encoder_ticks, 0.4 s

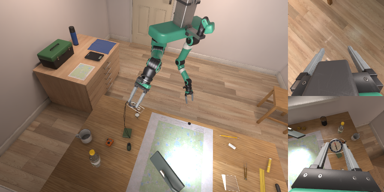R joints 41 96 39 161 102 21, 406 -660 1238, 17 -57 -80, -95 -31 2, 46. L joints 0 -20 81 0 -33 0, 235 198 571, 48 0 -88, 0 -100 0, 80. Torso joints 306. Base. Camera 887 -947 1938, -53 39 -75, 52 85 7
2518,3146,2491,3884,3212,2283,46,2046,1825,2974,2045,1670,2052,80,306,0,0,2048

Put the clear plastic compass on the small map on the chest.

2516,3149,2482,3882,3209,2285,20,2047,1826,2974,2048,1670,2049,80,306,-37,-1,2005
